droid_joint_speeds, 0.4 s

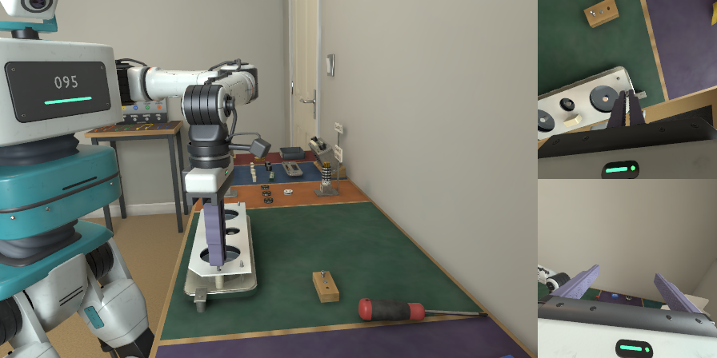R joints 40 53 26 139 -103 83 17, 428 -273 496, 91 41 -7, 42 -90 11, 128. L joints 90 11 -94 89 90 -86 -87, 440 -8 83, 0 0 -100, 26 -96 0, 8. Torso joints 339. Base. Camera 737 -504 395, -35 89 -29, 93 36 -3

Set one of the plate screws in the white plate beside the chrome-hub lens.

[0.00, 0.00, -0.01, -0.01, -0.01, 0.00, -0.01, 0.00, -0.05, 0.01, -0.02, 0.00, -0.05, 0.05, -0.01, 1.00, 0.000, 0.000, 0.000, 0.000]
